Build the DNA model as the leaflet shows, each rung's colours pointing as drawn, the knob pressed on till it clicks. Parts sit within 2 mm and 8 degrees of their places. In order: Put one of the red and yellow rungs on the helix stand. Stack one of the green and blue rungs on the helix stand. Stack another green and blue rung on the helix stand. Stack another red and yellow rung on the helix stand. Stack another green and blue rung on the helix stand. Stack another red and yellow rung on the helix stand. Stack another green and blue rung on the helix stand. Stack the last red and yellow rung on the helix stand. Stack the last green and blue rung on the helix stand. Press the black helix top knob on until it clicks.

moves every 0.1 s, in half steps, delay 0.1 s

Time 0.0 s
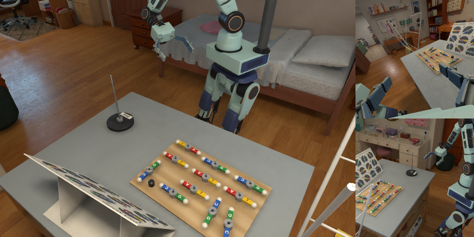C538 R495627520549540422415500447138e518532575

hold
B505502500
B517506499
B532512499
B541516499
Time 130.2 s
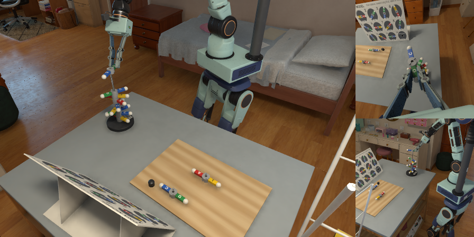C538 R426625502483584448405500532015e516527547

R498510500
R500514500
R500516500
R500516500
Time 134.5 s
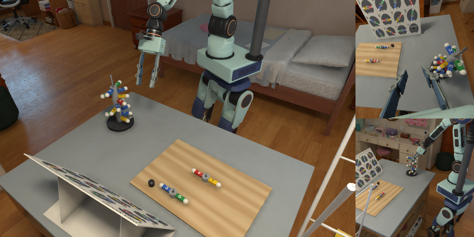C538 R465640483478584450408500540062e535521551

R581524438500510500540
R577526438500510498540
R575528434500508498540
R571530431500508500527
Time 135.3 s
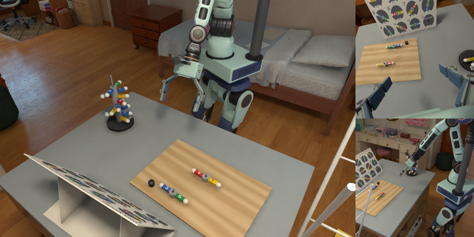C538 R497654454471584454415499553138e541526532

R556540423498508500500
R552540423500508500500e527538425
R552542421500506500500e529542425
R550544421498504500500
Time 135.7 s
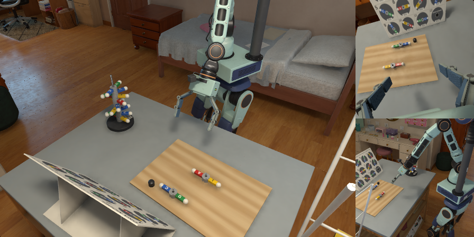C538 R508662440468584456419499558138e544532519

R548546421498504500500
R543544425498504500500
R535544433
R527540443498502500500
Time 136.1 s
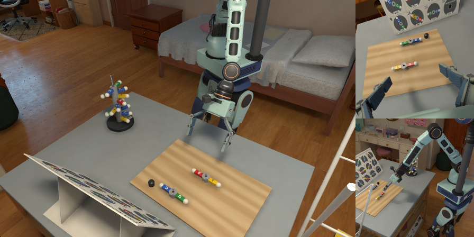C538 R520673423466584458421499562138e548543504

R519538452
R509534460498500500500
R501528472
R498518484
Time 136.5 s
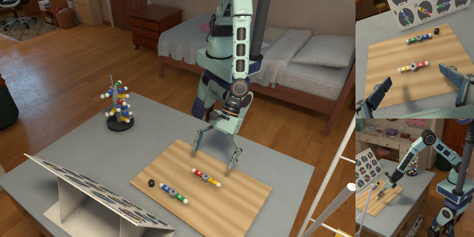C538 R524682413465584458423499563138e549553494

R498506492
hold
hold
hold
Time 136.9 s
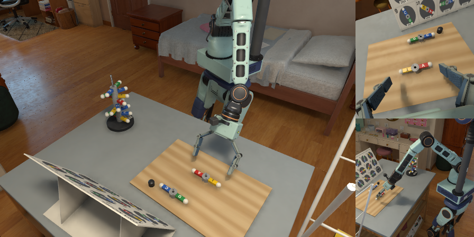C538 R524684410466584458422500563138e549555492

R492512492500502500500
R486524484
R484530482
R486530484
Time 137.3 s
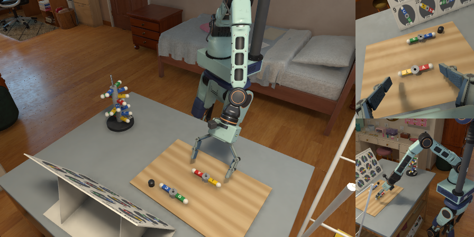C538 R522688408465584458423500564138e548558491

R486526484
R488524486
R492520490
R494516490
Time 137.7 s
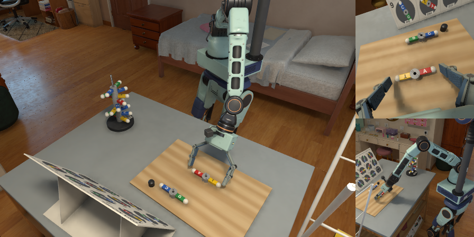C538 R519694405465584458423500564138e546565486

R494514494
R496510494
R498504496
hold
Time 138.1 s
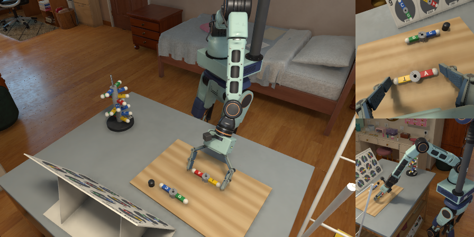C538 R518696404465584458423500564138e546567485

hold
R500500500500500500474
hold
hold
hold
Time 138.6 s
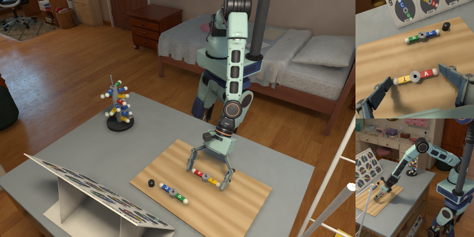C538 R518696404465584458423500564133e546567485

hold
hold
R500498500
R500482500
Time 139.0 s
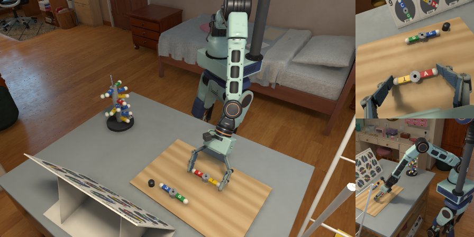C538 R518696404465584458423500564127e546567485

R498460500
R492438504
R480426510500504500500
R462424523500506500500
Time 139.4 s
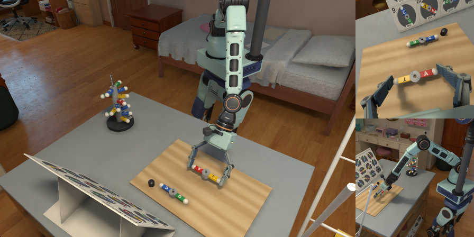C538 R517688404465584458423500564127e543561489

R441428533502508500500
R427434539500508500500
R421442542500510500500
R417450544500512500500e467464543
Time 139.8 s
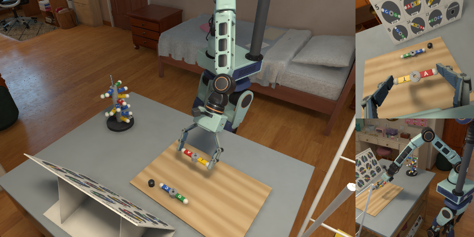C538 R504671411463584460427500568127e534547501

R417454546502512500500e469470541
R415454550502514500500
R419454552500516500500
R423456556500516500500
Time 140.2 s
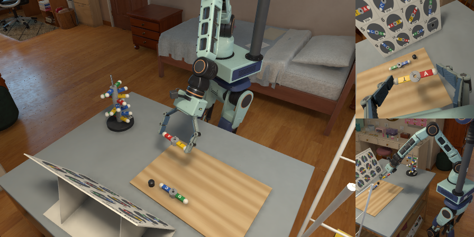C538 R487661420460584463433500574127e528542508

R425454558500518500500
R427454561500518500500
R433456565502518500500
R435454571502518502500
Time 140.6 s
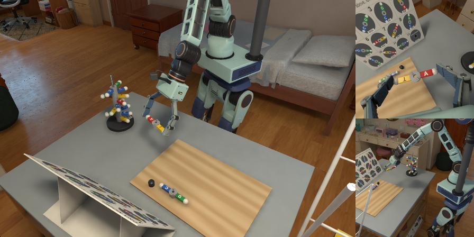C538 R469650435455584469444501583127e523535521

R437454575500518500500
R442454579500518500500
R446456579502516500500
R450458579502514500500
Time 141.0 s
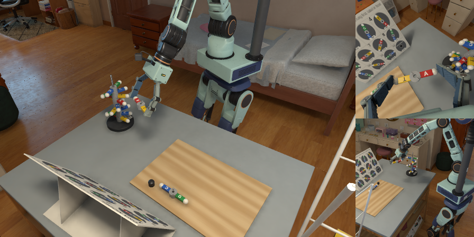C538 R457641449452584475454501589127e522530530

R450458581500514500500
R446462585500512500500
R446466581500510500500
R447474573502508500500
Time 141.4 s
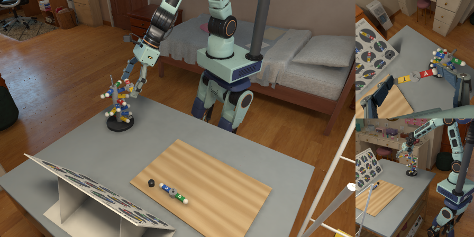C538 R445632467450584479463501593127e524526541

R451482565502508502500
R455490555
R461496547500504500500
R467500535500504500500
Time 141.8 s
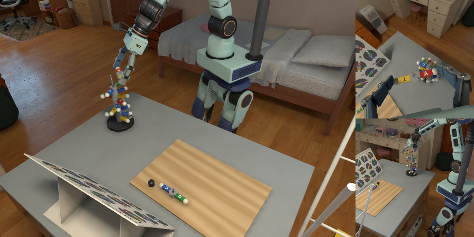C538 R434628482448584483468500595127e524524548

R475502527
R486502514
hold
hold
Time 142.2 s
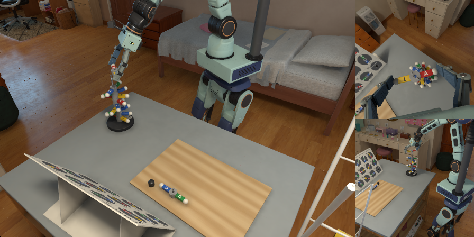C538 R428628488448584483470500595127e522524549

hold
R490502508
R478502516500502500500
R474504519
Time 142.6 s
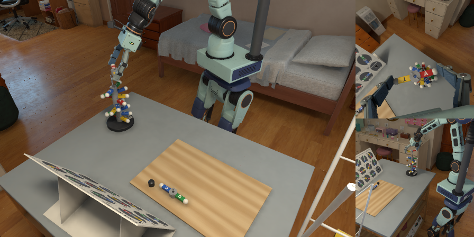C538 R427628489448584484470500595127e521525549

R476504518
R482504514
R490506508
R496510502
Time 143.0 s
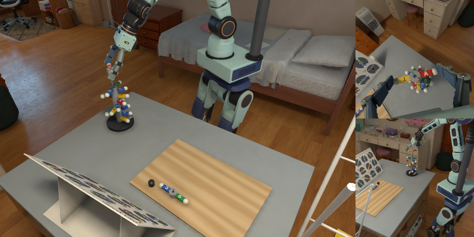C538 R423629492448584484470500595127e519525550

R500512500
R502512500
R500514500
R500516500
